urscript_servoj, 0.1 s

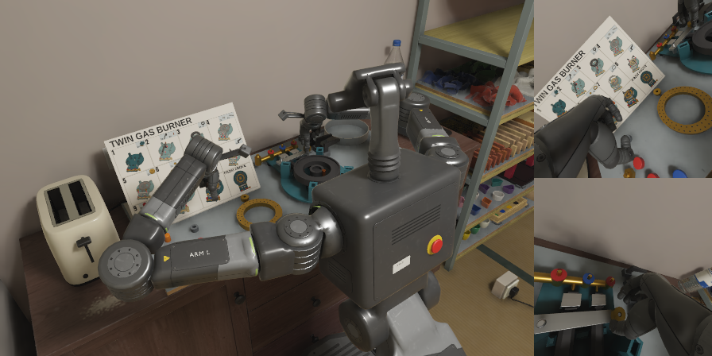R joints 99 38 -86 100 53 -94 89, 585 -190 83, 0 0 -100, 87 -49 0, 39, tips 17 17 125, 24 71 126, 6 71 126, -10 41 66, -21 39 60. L joints 107 75 -75 132 82 -78 44, 421 252 168, 0 0 -100, -97 26 0, 16, tips 17 -25 107, 18 -69 107, 7 -43 74, -10 -40 66, -22 -39 59. Torso joints 187. Base. Camera -425 557 847, 71 -40 -59, -53 -85 -5
servoj([1.7196, 0.6628, -1.4932, 1.7420, 0.9288, -1.6408, 1.5488]) # right
rq_move(150) # right
set_thumb([0.017, 0.017, 0.125]) # right
set_index([0.024, 0.071, 0.126]) # right
set_middle([0.006, 0.071, 0.126]) # right
set_ring([-0.010, 0.041, 0.066]) # right
set_little([-0.021, 0.039, 0.060]) # right
servoj([1.8655, 1.3017, -1.3064, 2.2959, 1.4231, -1.3620, 0.7615]) # left
rq_move(214) # left
set_thumb([0.017, -0.025, 0.107]) # left
set_index([0.018, -0.069, 0.107]) # left
set_middle([0.007, -0.043, 0.074]) # left
set_ring([-0.010, -0.040, 0.066]) # left
set_little([-0.022, -0.039, 0.059]) # left
set_torso([0.187])
set_base([0.000, 0.000, 0.0000])

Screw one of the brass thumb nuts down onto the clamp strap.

servoj([1.7180, 0.6644, -1.4929, 1.7514, 0.9273, -1.6458, 1.5552]) # right
rq_move(173) # right
set_thumb([0.015, 0.021, 0.124]) # right
set_index([0.024, 0.065, 0.126]) # right
set_middle([0.006, 0.065, 0.126]) # right
set_ring([-0.010, 0.041, 0.065]) # right
set_little([-0.021, 0.039, 0.059]) # right
rq_move(212) # left
set_ring([-0.010, -0.039, 0.066]) # left
set_little([-0.021, -0.039, 0.059]) # left
set_base([0.000, 0.000, 0.0003])
